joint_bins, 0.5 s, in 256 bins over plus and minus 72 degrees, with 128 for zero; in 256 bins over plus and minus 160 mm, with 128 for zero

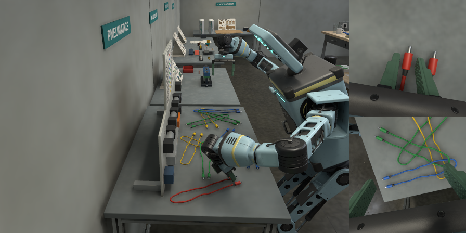R joints 141 78 -83 103 116 -110 -53, 405 -415 285, 2 25 -97, 100 -4 1, 110. L joints 110 57 -97 96 113 -91 -116, 424 298 18, -45 -23 -87, -45 89 0, 25. Torso joints 407. Base. Camera 595 1331 761, 6 -91 -40, -100 -6 -2

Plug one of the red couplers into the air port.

128 128 128 128 128 128 128 255 127 127 128 127 127 129 127 0 128 128 128 128
